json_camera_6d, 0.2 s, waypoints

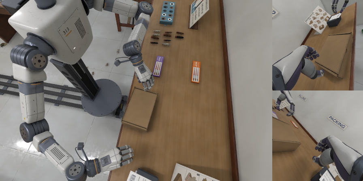R -49 291 659, 59 18 79, 71 -58 -40, 26, tips 15 28 124, 21 68 125, 4 70 125, -12 70 121, -28 71 109. L 39 -32 813, 10 53 84, -51 -70 50, 51, tips 15 -14 124, 21 -80 125, 4 -81 125, -12 -81 122, -28 -83 109. Base. Camera 1676, -3 -42 -90
{"right": {"position": [-0.049, 0.291, 0.659], "rotation": [-0.384, -0.799, 0.463, 0.713, -0.575, -0.401], "gripper": 0.026, "thumb": [0.015, 0.028, 0.124], "index": [0.021, 0.068, 0.125], "middle": [0.004, 0.070, 0.125], "ring": [-0.012, 0.070, 0.121], "little": [-0.028, 0.071, 0.109]}, "left": {"position": [0.039, -0.032, 0.813], "rotation": [-0.852, 0.484, -0.199, -0.513, -0.699, 0.498], "gripper": 0.051, "thumb": [0.015, -0.014, 0.124], "index": [0.021, -0.080, 0.125], "middle": [0.004, -0.081, 0.125], "ring": [-0.012, -0.081, 0.122], "little": [-0.028, -0.083, 0.109]}, "base": [0.000, 0.000, 0.000]}

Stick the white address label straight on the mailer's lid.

{"right": {"position": [-0.061, 0.309, 0.656], "rotation": [-0.263, -0.820, 0.508, 0.646, -0.541, -0.539], "gripper": 0.027, "thumb": [0.015, 0.027, 0.124], "index": [0.021, 0.069, 0.125], "middle": [0.004, 0.068, 0.125], "ring": [-0.012, 0.068, 0.121], "little": [-0.028, 0.071, 0.109]}, "left": {"position": [0.040, -0.032, 0.814], "rotation": [-0.852, 0.484, -0.199, -0.513, -0.699, 0.498], "gripper": 0.052, "thumb": [0.015, -0.013, 0.124], "index": [0.021, -0.080, 0.125], "middle": [0.004, -0.081, 0.125], "ring": [-0.012, -0.081, 0.122], "little": [-0.027, -0.083, 0.109]}, "base": [0.000, 0.000, 0.000]}
